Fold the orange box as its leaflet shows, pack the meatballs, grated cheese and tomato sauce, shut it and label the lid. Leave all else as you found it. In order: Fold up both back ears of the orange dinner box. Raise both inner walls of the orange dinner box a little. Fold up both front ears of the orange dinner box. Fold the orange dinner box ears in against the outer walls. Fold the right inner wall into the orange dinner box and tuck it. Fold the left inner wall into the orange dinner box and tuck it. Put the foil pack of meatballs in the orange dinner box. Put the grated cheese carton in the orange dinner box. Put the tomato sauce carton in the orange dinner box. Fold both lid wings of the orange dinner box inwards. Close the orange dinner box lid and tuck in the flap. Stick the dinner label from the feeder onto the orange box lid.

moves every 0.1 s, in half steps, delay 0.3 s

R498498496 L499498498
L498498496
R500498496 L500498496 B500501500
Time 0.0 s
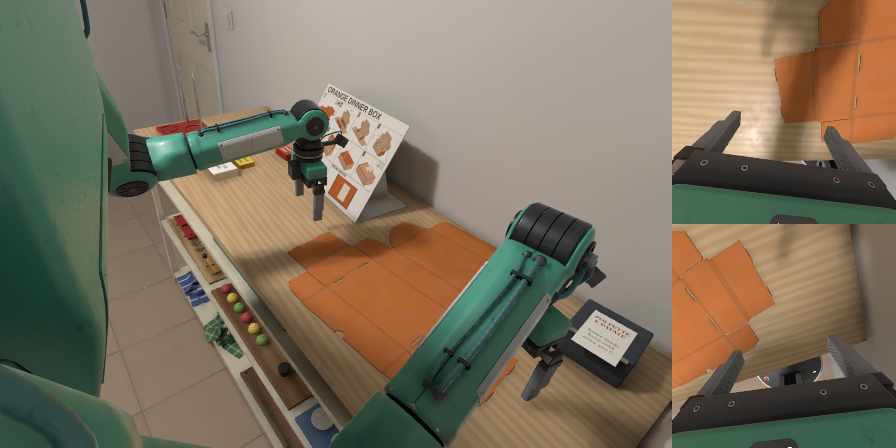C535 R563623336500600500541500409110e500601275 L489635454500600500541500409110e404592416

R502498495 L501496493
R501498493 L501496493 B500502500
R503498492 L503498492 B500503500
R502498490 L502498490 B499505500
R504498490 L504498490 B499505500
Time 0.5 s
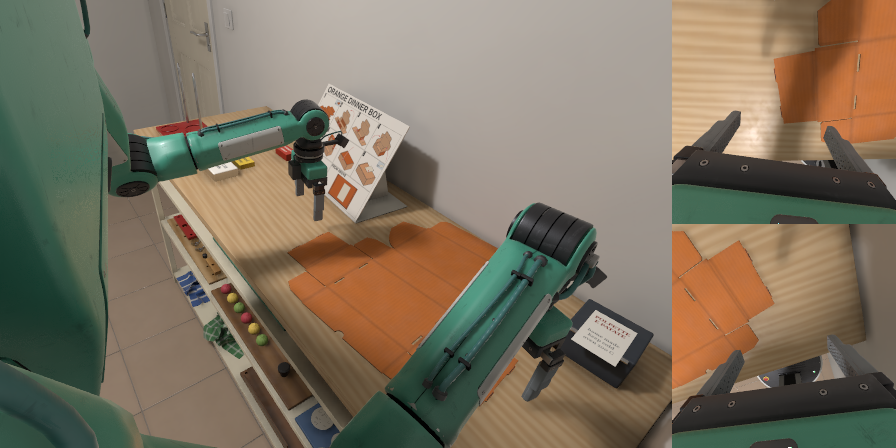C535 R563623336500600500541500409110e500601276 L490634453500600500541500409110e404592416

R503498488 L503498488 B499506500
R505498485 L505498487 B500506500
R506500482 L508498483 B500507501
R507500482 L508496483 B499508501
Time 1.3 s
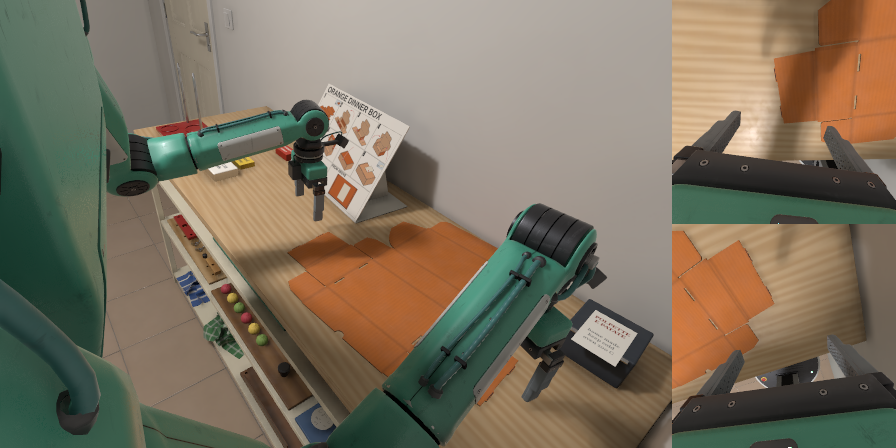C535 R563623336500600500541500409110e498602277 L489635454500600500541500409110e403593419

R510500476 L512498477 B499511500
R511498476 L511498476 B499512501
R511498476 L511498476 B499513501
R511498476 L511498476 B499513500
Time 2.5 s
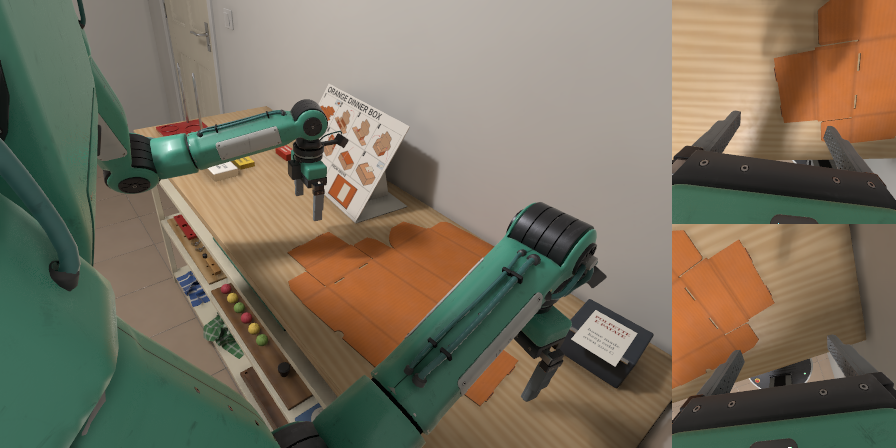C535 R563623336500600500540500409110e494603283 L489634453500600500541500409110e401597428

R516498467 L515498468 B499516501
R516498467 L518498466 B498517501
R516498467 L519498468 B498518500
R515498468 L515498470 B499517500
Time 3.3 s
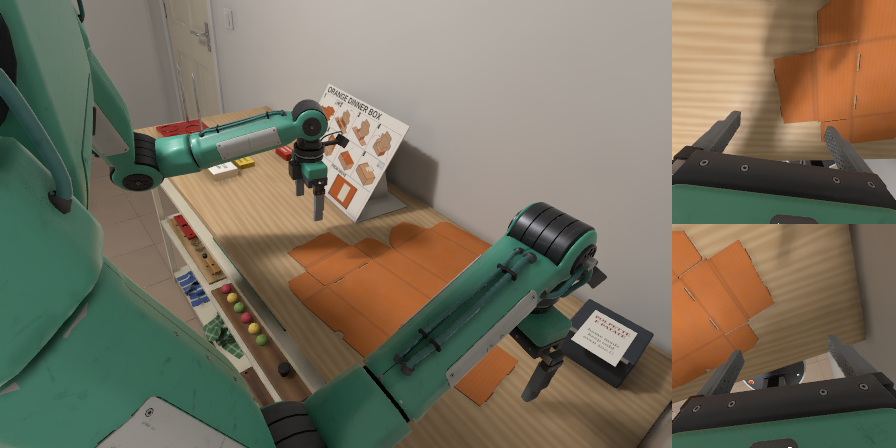C535 R563623336500600500541500409110e491603288 L490634454500600500541500409110e400600435

R515498468 L517498469 B499517501
R516500465 L518496466 B499518501
R516498467 L517498469 B498518500
R517498469500502500500 L517498469 B498517500
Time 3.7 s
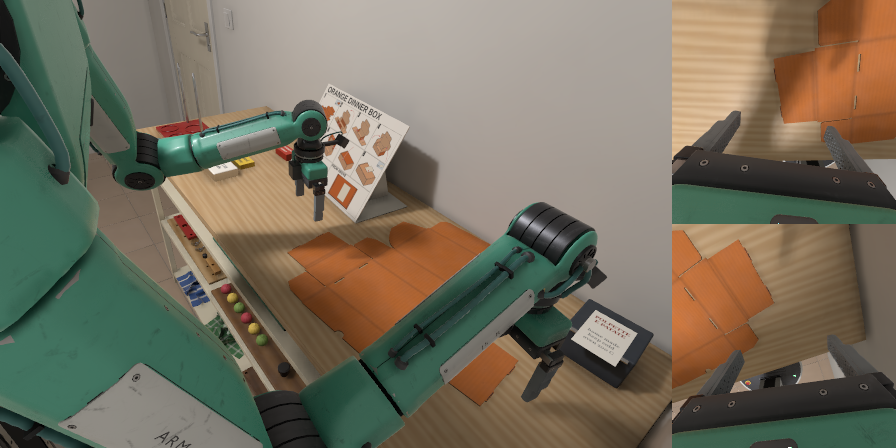C535 R563623336500600500541500409110e489602290 L490635453500600500541500409110e400601439

R515496468 L515498468500502500500 B498517501
R515498468 L516498467 B499517501
R515500470 L516498471 B499517501
R515498470 L516498471 B498516500
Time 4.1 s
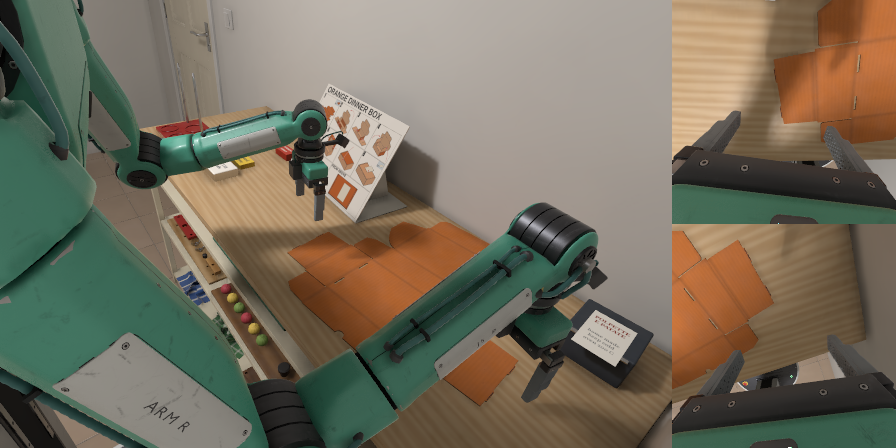C535 R563623336500600500540500408110e487602293 L490634453500600500541500409110e400602442

R515498470 L516500471 B498516500
R513498469 L515498470 B499516500
R513498470 L513498470 B499516501
R515498474 L515498474 B498515501
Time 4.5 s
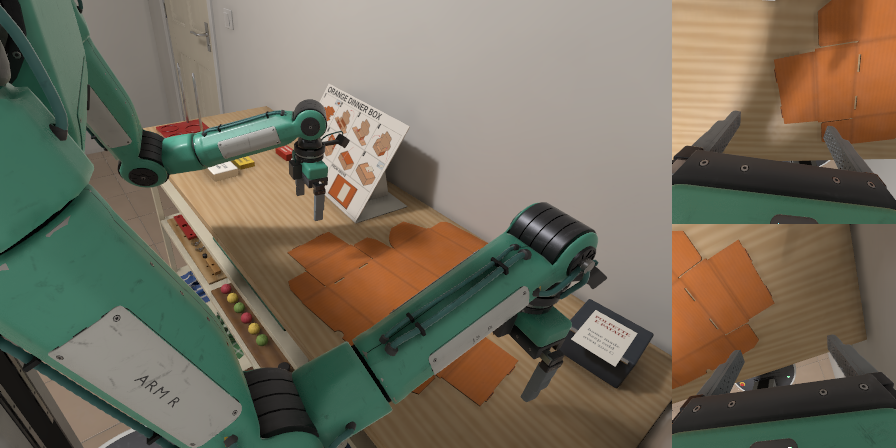C535 R563623336500600500540500408110e485601297 L490635454500600500541500409110e400603447

R512498473 L513498475 B498514501
R510498472 L512498473 B499514500
R511498474 L512498473 B499513500
R512498477 L512498477 B499513500
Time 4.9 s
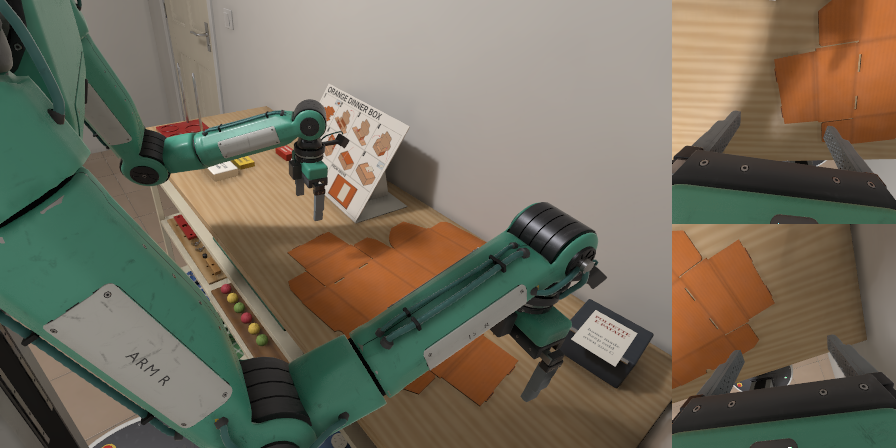C535 R563623336500600500540500409110e483600299 L490634454500600500541500409110e399604449

R512498477 L512498477 B499513501
R510498476 L510498478 B499512501
R507498480 L509498481 B499511500
R507498480 L509498481 B499511500
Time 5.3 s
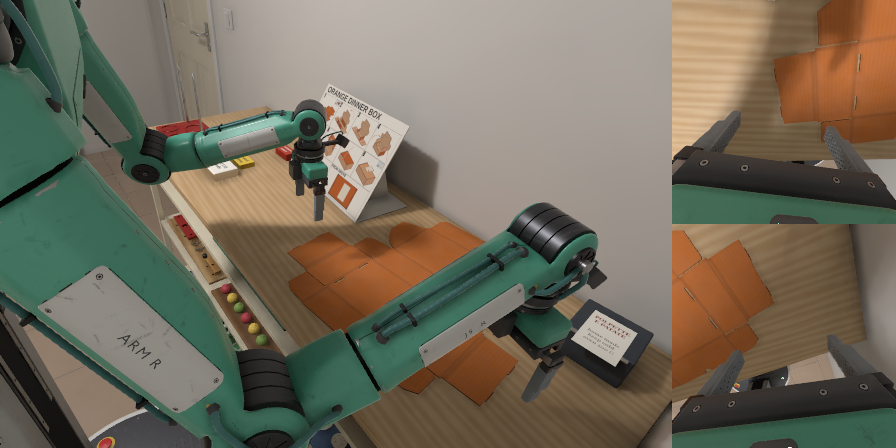C535 R563623336500600500541500409110e482599302 L490634454500600500541500409110e400604452

R509498481 L509498481 B499510500
R508498483 L508500483 B499509500
R506498484 L506498484 B499509500
R506498484500502500500 L507498486 B499508500
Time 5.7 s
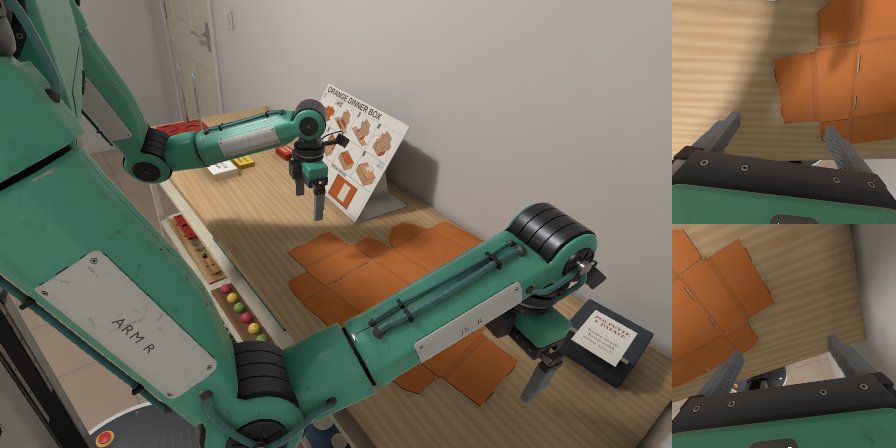C535 R563623336500600500541500409110e481599303 L490634454500600500541500409110e400604453

R503498488 L505498487 B499507501
R503498488 L503498488 B499506501
R504498490 L504498490 B499506500
R503496492 L503498492 B500505500
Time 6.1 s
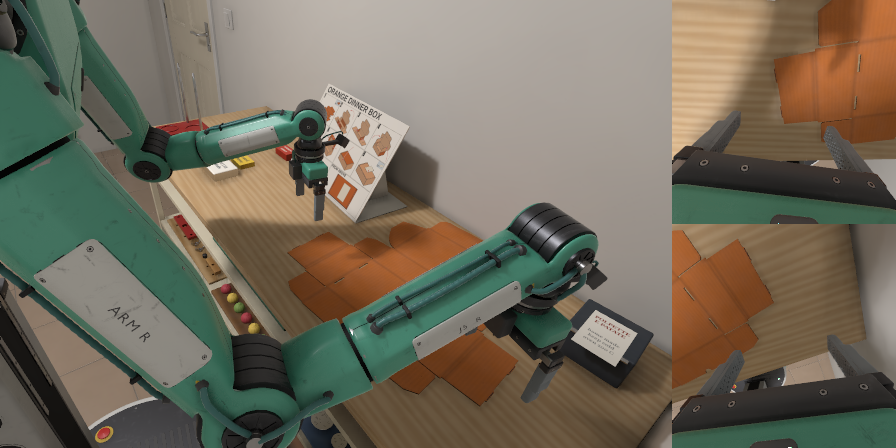C535 R563623335500600500540500408110e480598304 L490634454500600500541500409110e400605455

R501498493 L501498493502502499500 B500504500
R501498493 L500500496 B500503500
L500498496 B500503500
R498498496 L500498496
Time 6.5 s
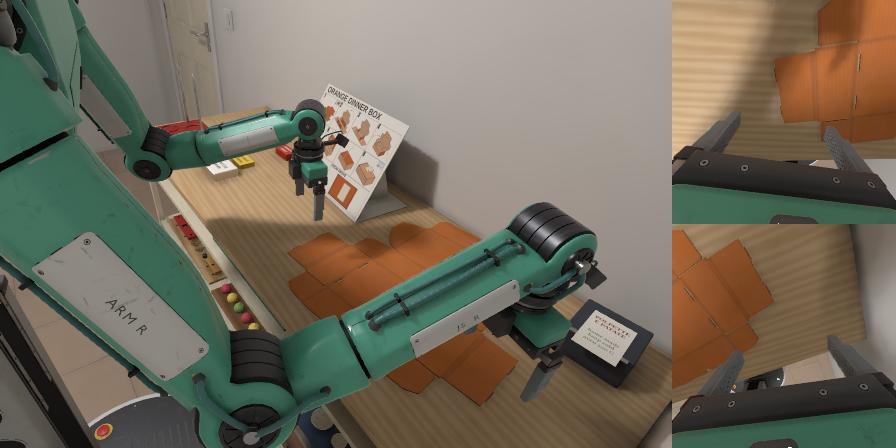C535 R563623336499600500540500408110e479597306 L490634454500600500541500409110e399605456

R499498498 B500501500
hold
hold
hold
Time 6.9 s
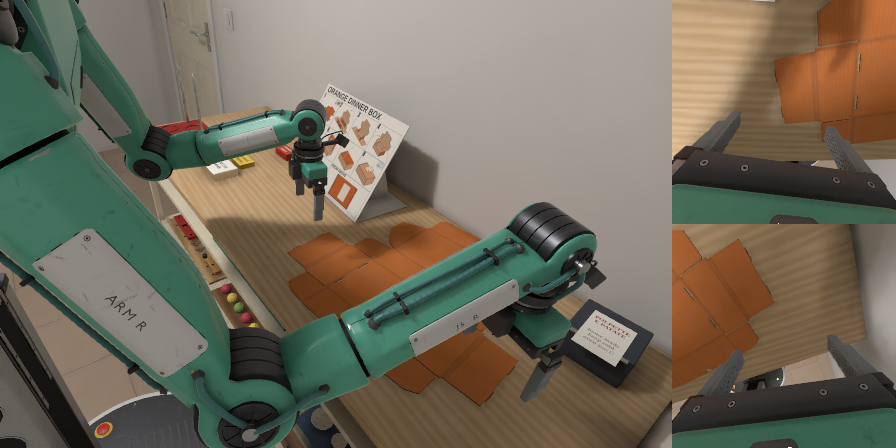C535 R563623336500600500540500408110e479597306 L490634454500600501540501409110e400605456

Le503494518
Le503480553
Le505466583
Le508458590
Le511452587
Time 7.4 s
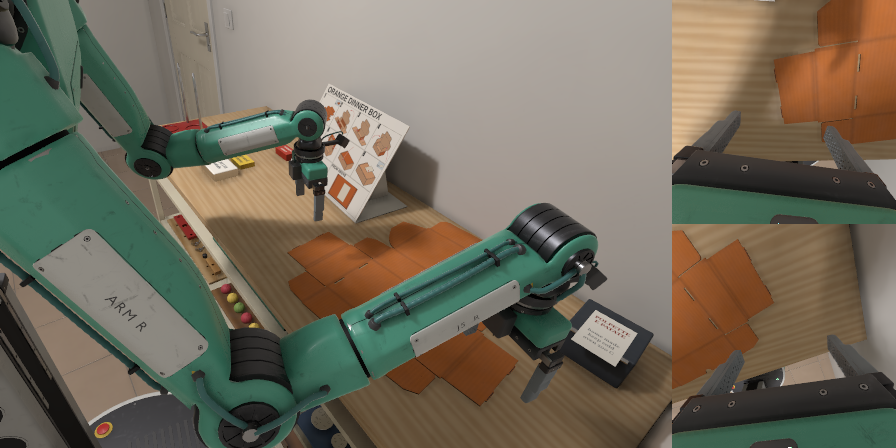C535 R563623336500600500540500408110e479597306 L490634453500600501540501409110e400604458

Le514446583
Le518442577
Le522440573
Le524436568
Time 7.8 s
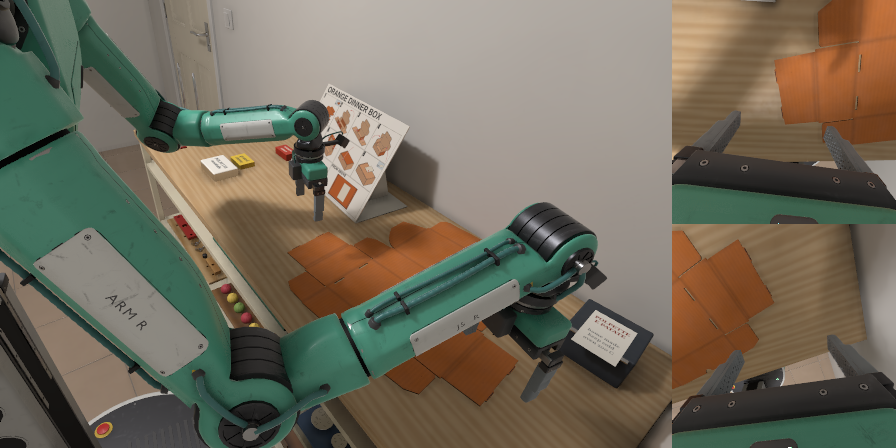C535 R563623336500600500540500408110e479597306 L490634454500600501540501409110e401593480

L498498501e528432560
Le530428555
L496498502e532428549
Le536428543
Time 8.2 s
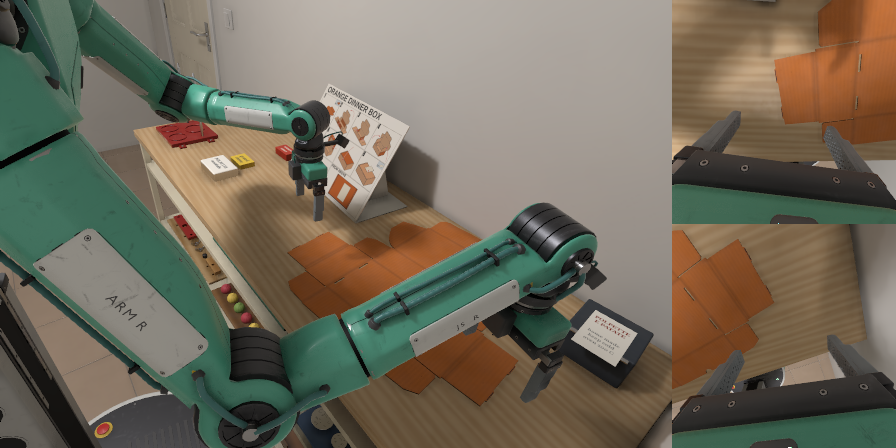C535 R563623336500600500540500408110e479597306 L490634454500600501540501408110e404583491

Le537428536
Le539428529
Le529448516
L498498501
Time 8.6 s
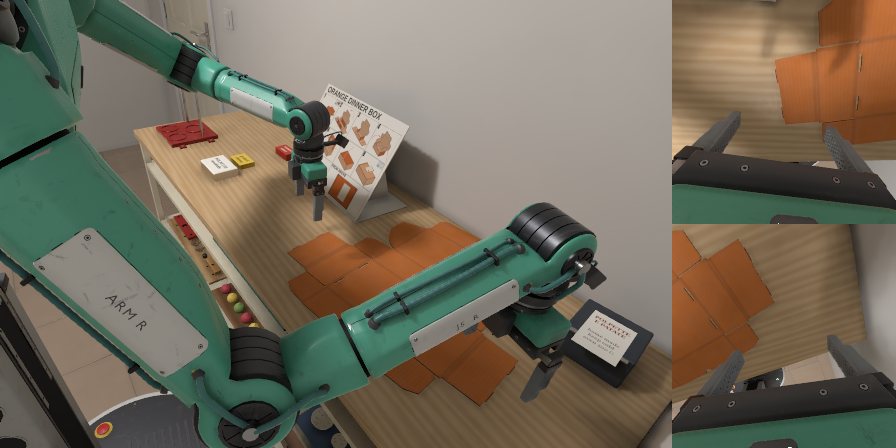C535 R563623336500600500540500408110e479597306 L490634454501600501540501408110e411568502

hold
hold
L497498499
hold
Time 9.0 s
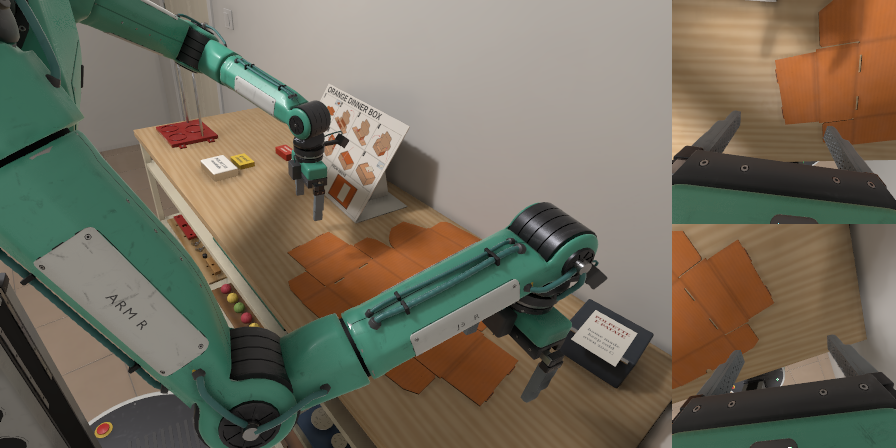C535 R563623336500600500540500408110e479597306 L490634454500600501540500408110e416557506

Re513490470
Re524478438
Re528468427
Re530462428
Re532456432
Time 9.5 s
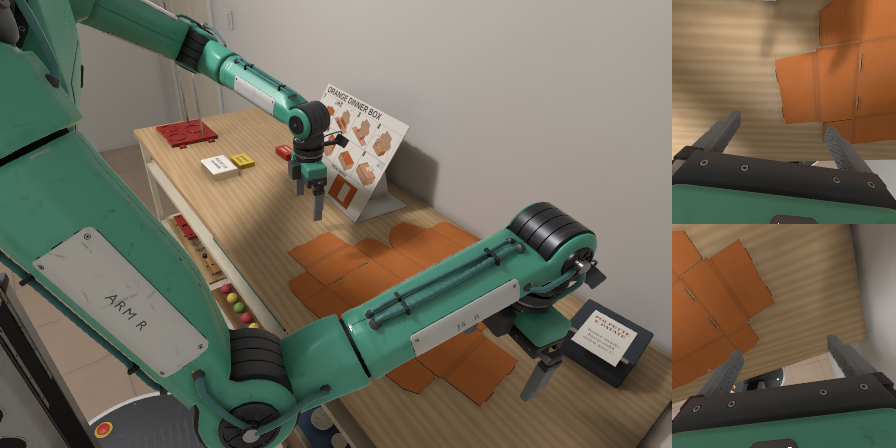C535 R563623336500600500540500408110e480596304 L490635454500600500540500408110e416557506

Re534452436
Re534448442
Re534444447
R498496501e536440452
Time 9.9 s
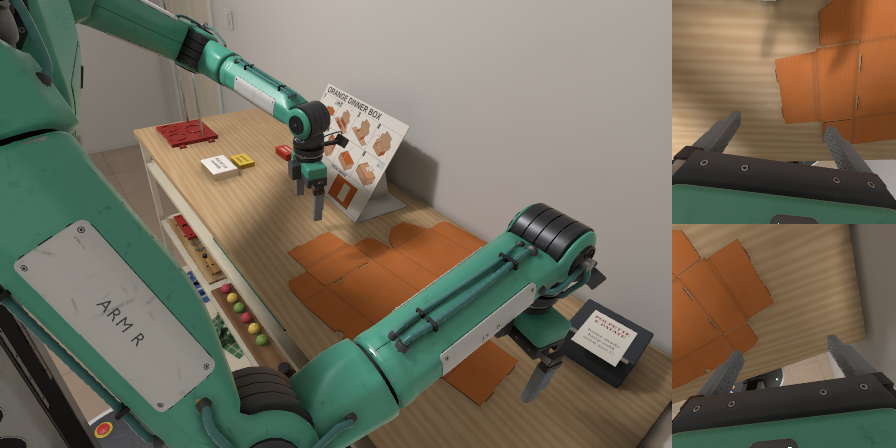C535 R563623336500600500540500408110e485589288 L490634454500600501540500408110e416558507

Re534444462
hold
hold
R496498502
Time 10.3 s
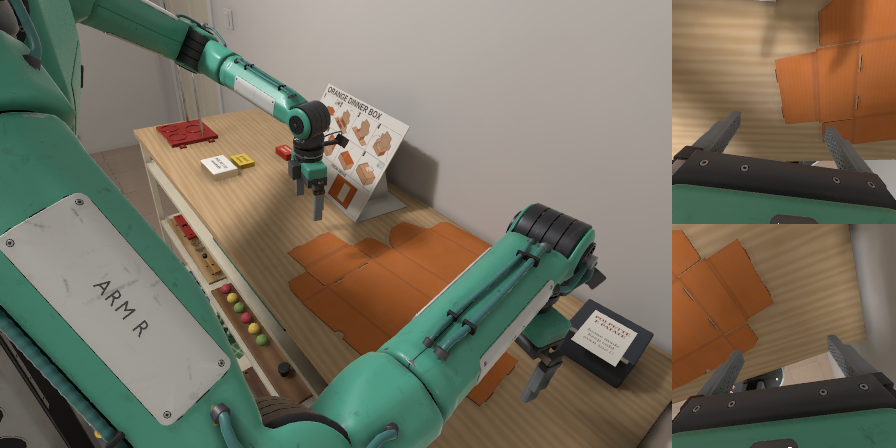C535 R563623336500600500540500408110e492577275 L490634454500600501540500408110e416557507

hold
hold
hold
L498498501
R498496501e507502501 Le504502500
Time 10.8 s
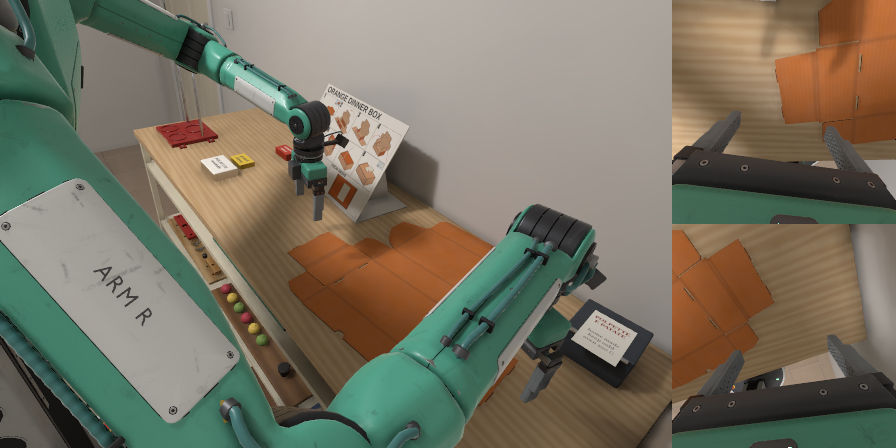C535 R563623336500600500540500408110e494573272 L490634454500600501540500408110e416558507

Re509506501 L498496501e505508502
Re509514501 Le504514505
R497496499e507520501 Le504516505
Re507522501 Le504518505
Re510524502 Le504520505
Re512528502 Le504524505
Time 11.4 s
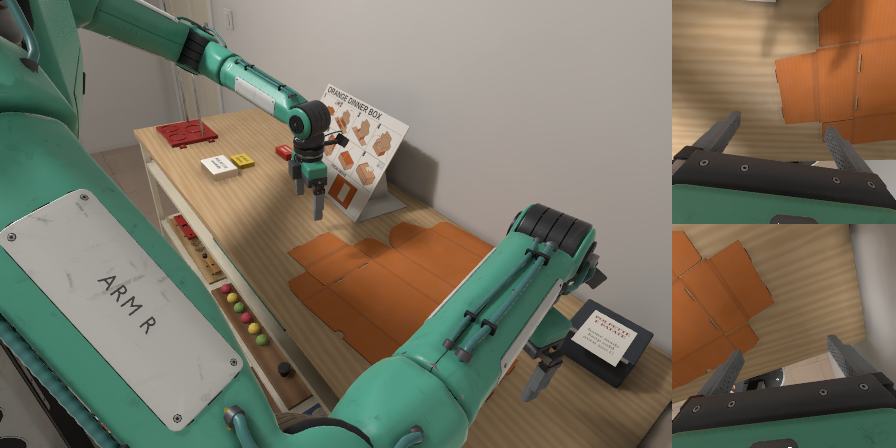C535 R563623336500600500540500408110e495575271 L490634454501600501540500408110e416559507

R498496501e512530503 Le505526507
Re512530503 Le505524507
Re512530503 Le505524507
Re512532503 Le504526505
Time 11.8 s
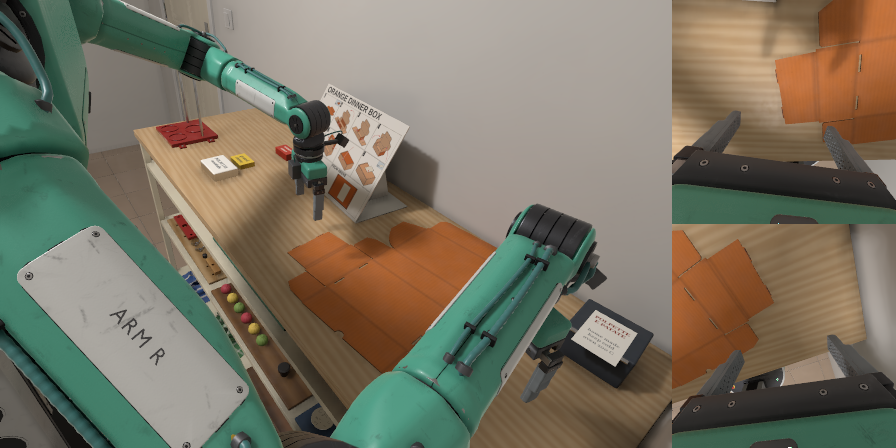C535 R563623336500600500540500408110e496580271 L490634454501600501540500408110e416563509

Re511530506 Le506526504
Re511530506 Le506526504
Re511528506 Le506524504
R498498501e511526506 Le505522502
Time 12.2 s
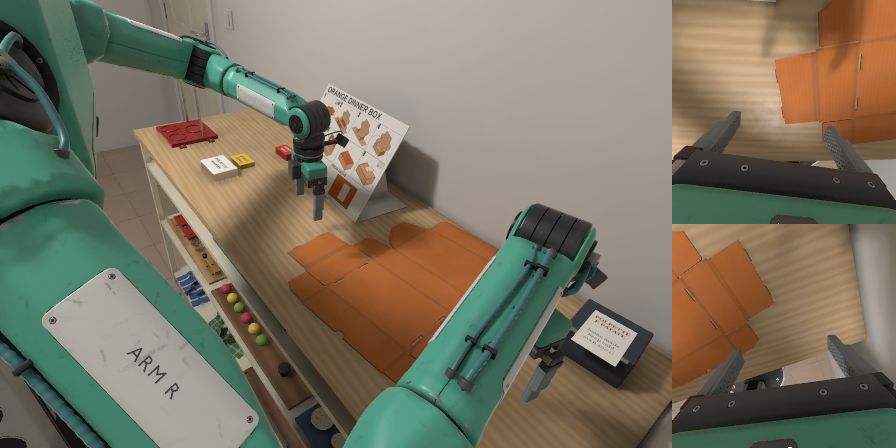C535 R563623336500600500540500408110e498587270 L490634454501600501540500408110e416569511

Re509522507 Le505520502
Re509520507 L497500499e507518501
Re507516506 Le506514499
R496500500e507514506 L498500501e504510500
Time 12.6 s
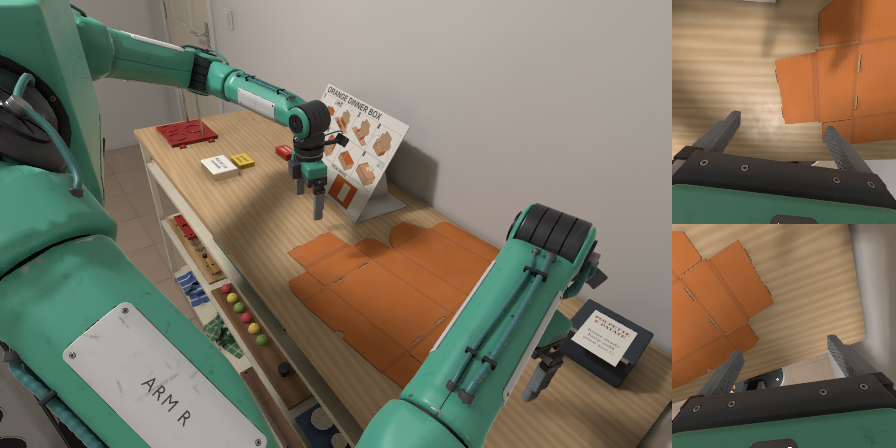C535 R563623336500600500540500408110e500592270 L490634454501600501540500408110e417574512

Le504510498
R498500501
hold
hold
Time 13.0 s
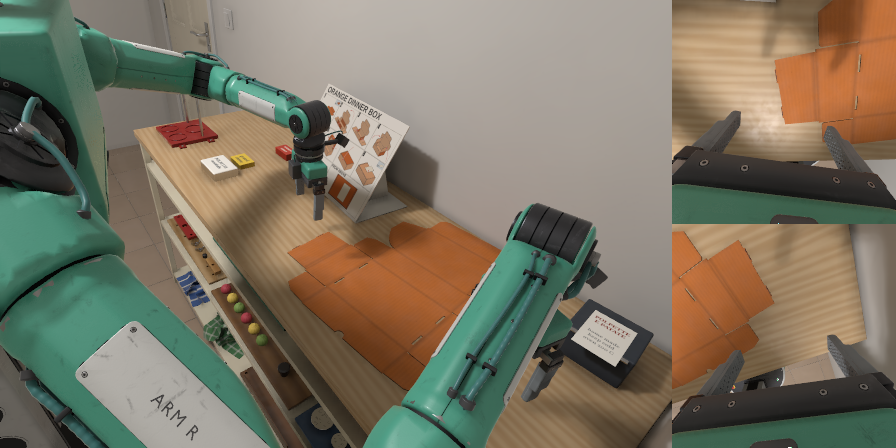C535 R563623336500600500540500408110e502596271 L490634454501600501540500408110e417576512

R501504513500498500500e509492507 L511504500500496500500
R506510530500496500493e519482514 L527508502500492500490
R515518557503492501500e531478532 L553514501497486499500
R521526580503488501495e536490559 L575520503497480497482
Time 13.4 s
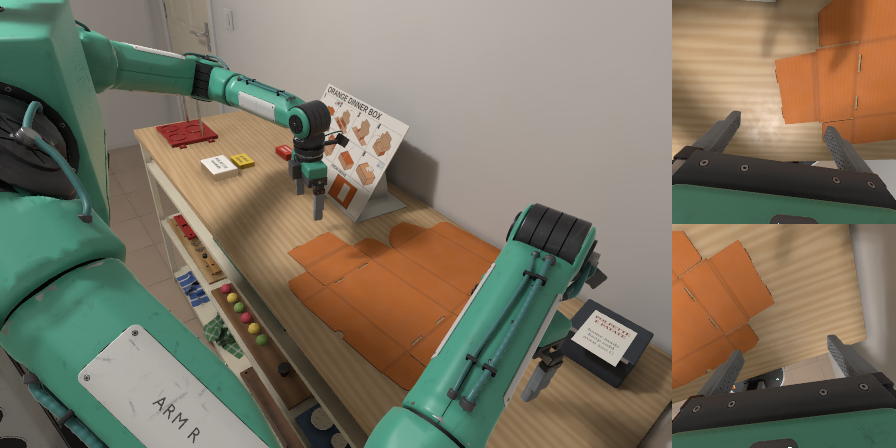C535 R563623336500600500540500408110e502596271 L490634454501600501540500408110e417577512

R525530594503484501500e534504581 L588524504497476497500
R526532602503484501494 L595524503497474497491
R525532600502484499500 L592522502497476497500
R523532601502484499495 L583520502497478497500
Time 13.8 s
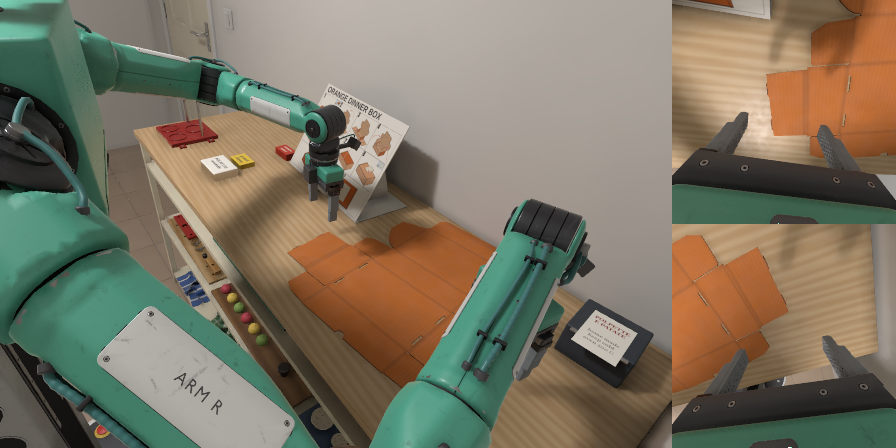C535 R566627347499600501545501411098e507593277 L501637454501600499549499413091e424579508

R524532603504484500500 L562514502498484496500e543500462
R526532602504484500494 L538508501498490496500
R523530595502486499500 L516502502
R522528586502486499500
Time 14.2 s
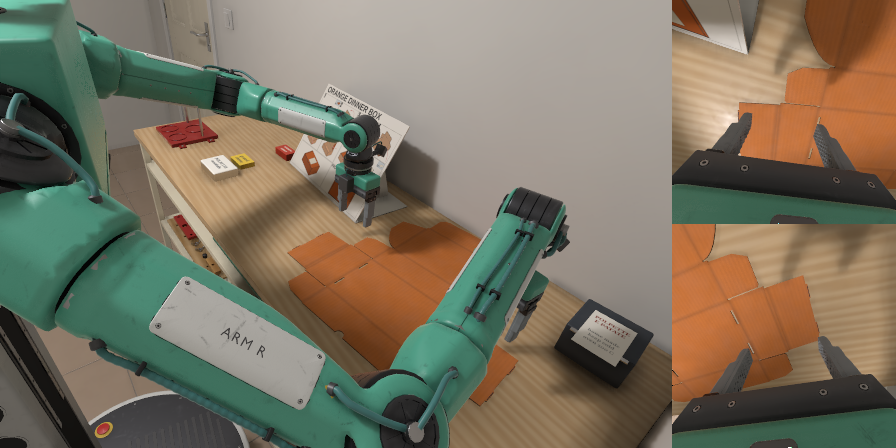C535 R572635369497600502556503417087e513595297 L521642454502600497564496423082e436582498

R517520566502490499500
R508512540502494499500
R503504516
hold
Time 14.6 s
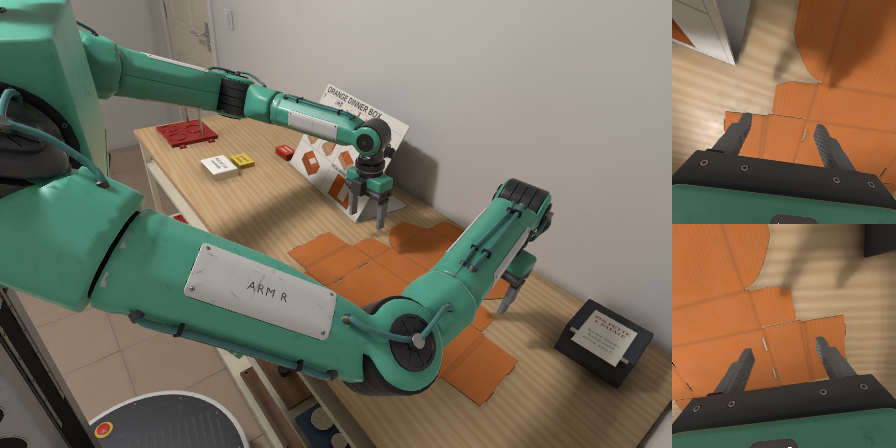C535 R578642390496600503565505424081e516592320 L526644455503600496567495426082e439582495

L497498499
R497498499
hold
hold
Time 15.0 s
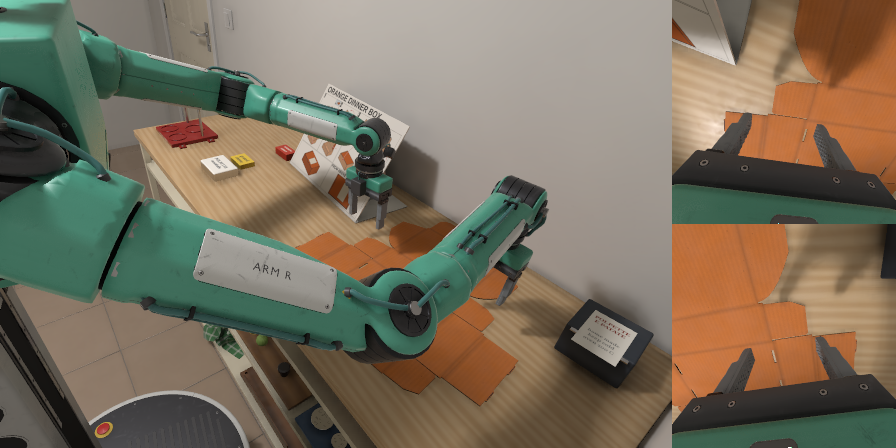C535 R580643395496600504567506426081e516591326 L526644455504600496567495426082e439582495

R496496500
L496496500
hold
hold
hold
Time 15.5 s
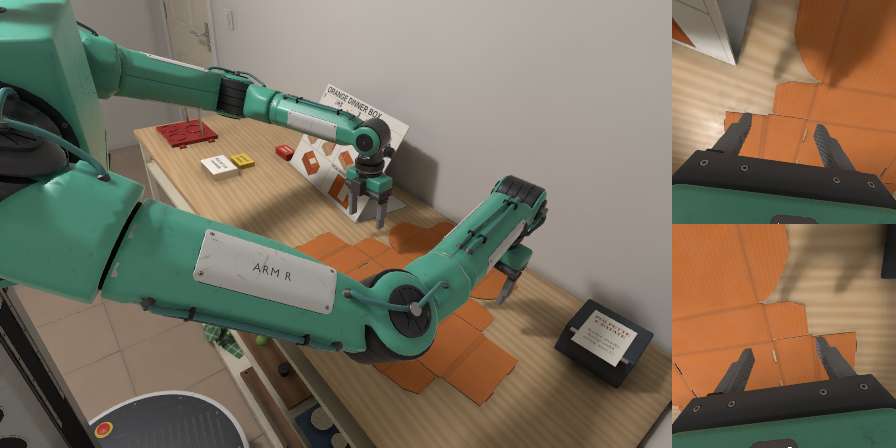C535 R580643395496600504567506426081e516591326 L526644455504600496567495426082e439582495

R501514497 L502516499
R507532497 L506534498
R516556496500498500500 L510558498500498500500
R517570495 L514570498
R511570495 L508568499
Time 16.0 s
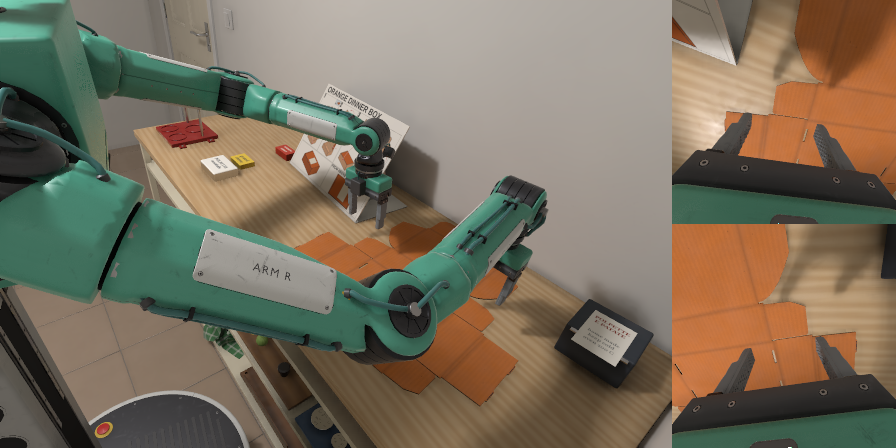C535 R580644395496600504567506426081e516591326 L526645455504600496567495426082e439582495

R502556499 L503556497
R497536499 L499534498
R495520498 L497518499
L497506499502500499497
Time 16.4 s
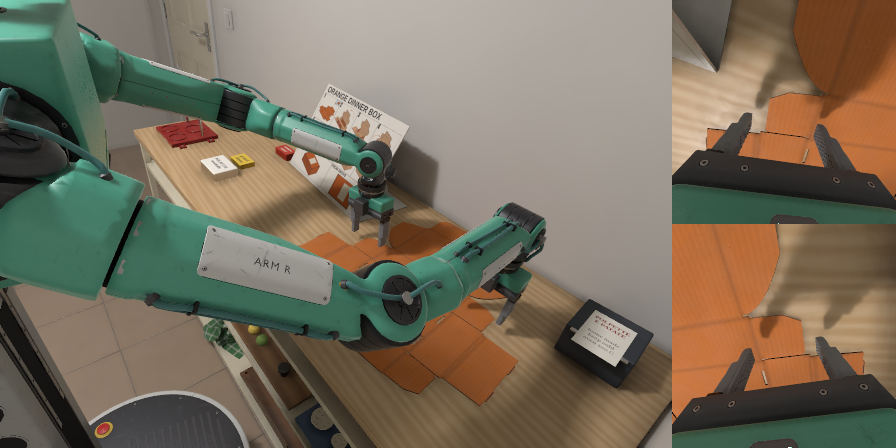C535 R584659394496600504567506426081e514593332 L529659454503600496568495427082e440588490

L497506499500500500500
L499506498
hold
hold
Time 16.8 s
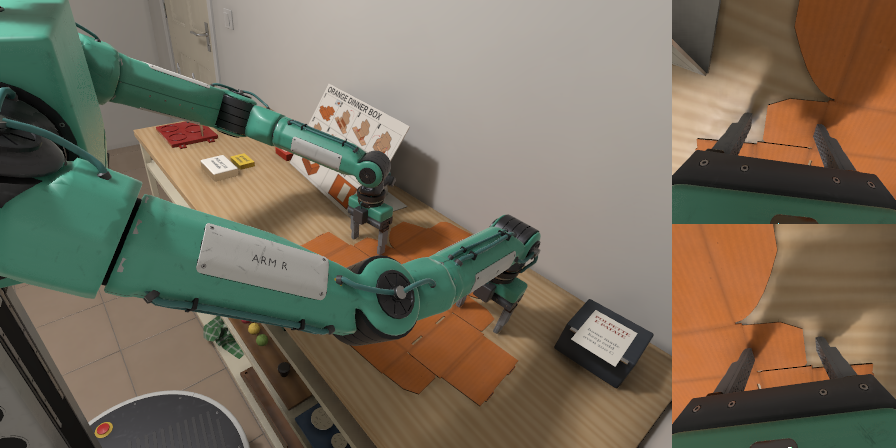C535 R584663394497600504568505427081e513593335 L529664455503600497568496427080e441590488

hold
R490500507 L507502491
R483498516 L514500483
R480498519 L517500480e520496481
R483496516 L514500481
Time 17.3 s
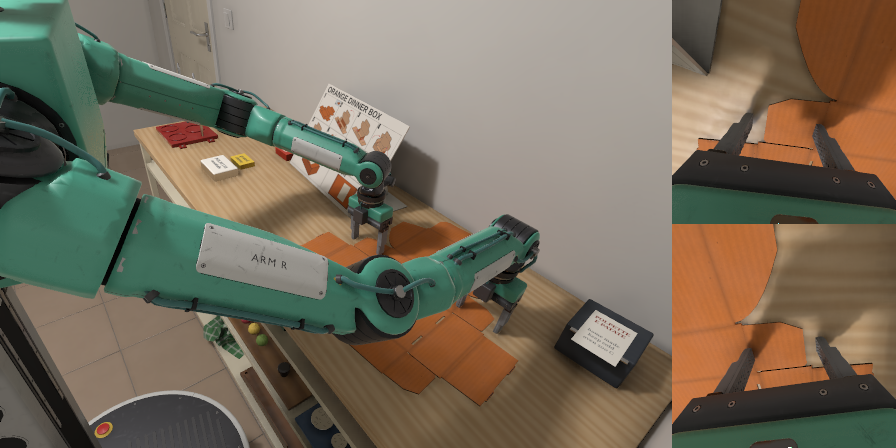C535 R584664394497600504568505426081e513594335 L529664455503600497568496427079e441590487

R489492509 L508496488
R492486506503500501497 L503490492
R492478506503500501497 L503482492
R489472509503498503500 L504472490497500497500
